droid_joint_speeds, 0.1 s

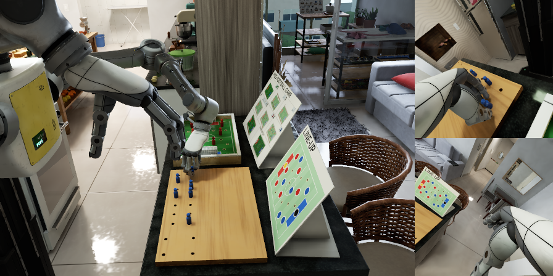R joints 11 117 16 112 106 -70 32, 520 -474 483, 0 0 -100, 100 0 0, 104, tips 9 -10 133, 25 112 135, 7 113 135, -11 113 131. L joints 75 58 -88 103 123 -52 -72, 550 162 42, -1 0 -100, 41 91 0, 22, tips 15 -31 134, 25 -70 135, 7 -70 135, -11 -44 71. Torso joints 919. Base. Camera 642 -943 730, -2 89 -45, 100 0 -5

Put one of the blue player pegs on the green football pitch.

[-0.01, 0.01, 0.00, 0.00, 0.01, 0.01, 0.00, 0.00, 0.000, 0.000, 0.000, 0.000, 0.000, 0.000, 0.000, 0.000, 0.000, 0.000, 0.000, 0.000, -0.01, 0.00, 0.00, -0.01, 0.00, 0.00, -0.01, 0.79, 0.000, 0.000, 0.000, 0.000, 0.000, 0.000, 0.000, 0.000, 0.000, 0.000, 0.000, 0.000, 0.000, 0.000, 0.000, 0.00]
